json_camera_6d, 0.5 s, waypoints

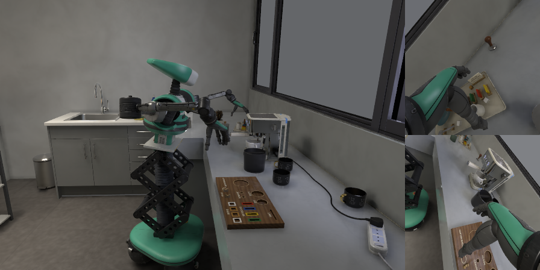R 55 47 1221, -1 97 25, 60 -19 77, 96, tips 15 -12 123, 21 106 124, 4 106 125, -13 107 122, -28 104 102. L 322 -166 2272, 3 97 25, -97 -3 23, 96, tips 15 22 117, 21 -116 118, 4 -116 120, -12 -117 116, -28 -113 96. Base. Camera 1395, 1 -97 -25
{"right": {"position": [0.055, 0.047, 1.221], "rotation": [-0.797, -0.160, 0.582, 0.604, -0.194, 0.773], "gripper": 0.096, "thumb": [0.015, -0.012, 0.123], "index": [0.021, 0.106, 0.124], "middle": [0.004, 0.106, 0.125], "ring": [-0.013, 0.107, 0.122], "little": [-0.028, 0.104, 0.102]}, "left": {"position": [0.322, -0.166, 2.272], "rotation": [-0.236, 0.246, -0.940, -0.971, -0.034, 0.235], "gripper": 0.096, "thumb": [0.015, 0.022, 0.117], "index": [0.021, -0.116, 0.118], "middle": [0.004, -0.116, 0.120], "ring": [-0.012, -0.117, 0.116], "little": [-0.028, -0.113, 0.096]}, "base": [0.000, 0.000, 0.000]}

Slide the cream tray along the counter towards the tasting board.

{"right": {"position": [0.055, 0.047, 1.221], "rotation": [-0.797, -0.160, 0.582, 0.604, -0.194, 0.773], "gripper": 0.096, "thumb": [0.015, -0.012, 0.123], "index": [0.021, 0.106, 0.124], "middle": [0.004, 0.106, 0.125], "ring": [-0.013, 0.107, 0.122], "little": [-0.028, 0.104, 0.102]}, "left": {"position": [0.329, -0.102, 2.289], "rotation": [-0.235, 0.245, -0.940, -0.972, -0.034, 0.234], "gripper": 0.095, "thumb": [0.015, 0.023, 0.117], "index": [0.021, -0.116, 0.118], "middle": [0.004, -0.116, 0.120], "ring": [-0.012, -0.117, 0.115], "little": [-0.029, -0.114, 0.095]}, "base": [0.000, 0.000, 0.000]}
